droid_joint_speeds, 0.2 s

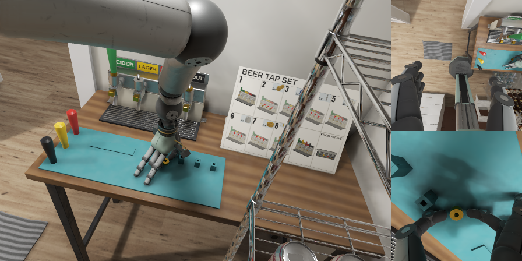R joints 72 54 -122 79 -43 -3 -32, 460 -430 0, -1 0 -100, -86 51 1, 33, tips 0 -26 128, 23 103 129, 0 25 130, -23 103 129. L joints 143 19 -128 93 -72 48 -115, 536 144 543, 0 0 -100, 0 -100 0, 126, tips 0 76 145, 23 -74 147, 0 -74 147, -23 -74 147. Torso joints 897. Base. Camera -111 -552 671, 75 5 -66, 17 -98 12

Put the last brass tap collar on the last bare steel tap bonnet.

[0.00, 0.00, 0.00, 0.00, 0.00, 0.00, 0.00, 0.76, 0.000, 0.016, 0.003, 0.000, 0.000, 0.000, 0.000, -0.017, 0.001, 0.000, 0.000, 0.000, 0.00, 0.00, 0.00, 0.00, 0.00, 0.00, 0.00, 0.00, 0.000, 0.000, 0.000, 0.000, 0.000, 0.000, 0.000, 0.000, 0.000, 0.000, 0.000, 0.000, 0.000, 0.000, 0.000, 0.00]
